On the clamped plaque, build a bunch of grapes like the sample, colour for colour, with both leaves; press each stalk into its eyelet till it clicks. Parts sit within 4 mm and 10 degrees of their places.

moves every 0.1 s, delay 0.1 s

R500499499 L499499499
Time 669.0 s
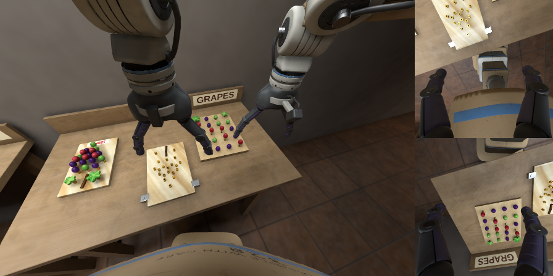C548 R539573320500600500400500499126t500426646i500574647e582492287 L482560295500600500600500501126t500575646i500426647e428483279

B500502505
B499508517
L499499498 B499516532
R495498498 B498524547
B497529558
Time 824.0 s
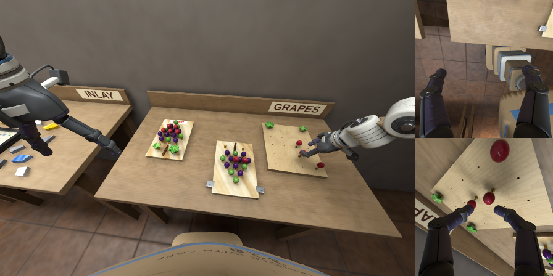C548 R606618341501589546428533439034t500475646i500525647e634533267 L431560295500600500600500501126t500575646i500426647e387486261

R499515499
R499511499t500505500i500495500
R499506499
R499502499t500505500i500495500
Rt500505500i500494500
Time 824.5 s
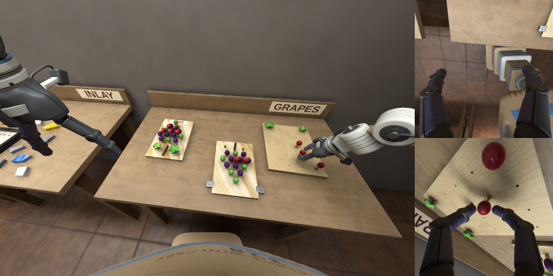C548 R606625341501589546428533439025t500479646i500521647e633536268 L431560295500600500600500501126t500575646i500426647e387486261

Rt500505500i500495500
Rt500501500i500498500
R500498499t500505498i500492497
R500496499t500510496i500485494
R499494499t500514494i500480491
R499488499t500513495i500481492
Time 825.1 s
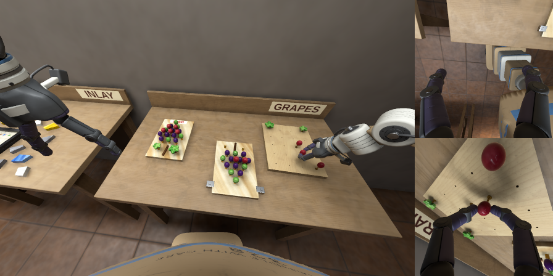C548 R606625341501589546428533439019t500482646i500518647e633536268 L431560295500600500600500501126t500575646i500426647e387486261

R499482499t500513495i500481492
R498470499
R495461498
R480463497e494482507
R464473495e488482517
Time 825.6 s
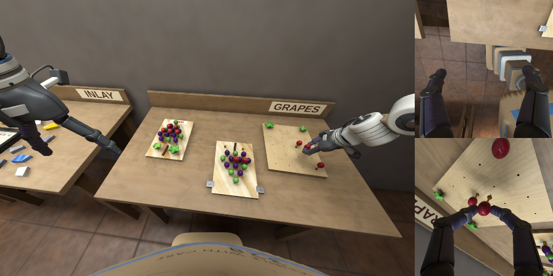C548 R605613341501589546428533439018t500483646i500517646e634532266 L431560295500600500600500501126t500575646i500426647e387486261

R453485495499499500500e481485527
R448494494e476488532
R447498493500499500500e471489534
R448499493e467491534
R447499493e460489535
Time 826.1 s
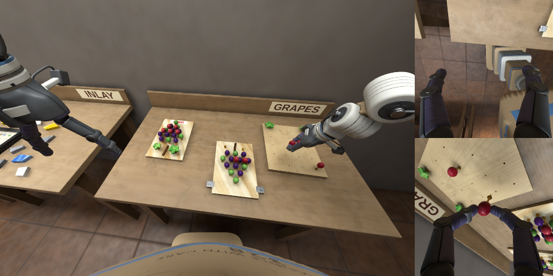C548 R582606338501589546429533438018t500483646i500517646e624525279 L431560295500600500600500501126t500575646i500426647e388486261

R447498493
R447498493500499500500
R448498492
R448498493500499501500e449494521
R447499493e444488516
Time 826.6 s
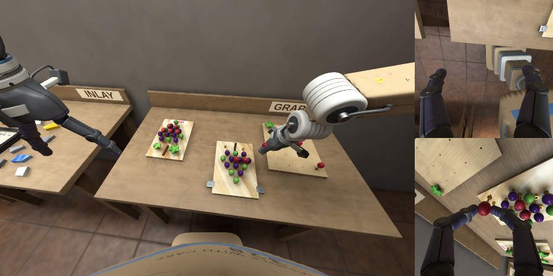C548 R554606335501589546429533437018t500483646i500517646e600520296 L431560294500600500600500501126t500575646i500426647e388486260

R449499493e444489511
R450499493500499500500
R455503493
R464508495
R479512497
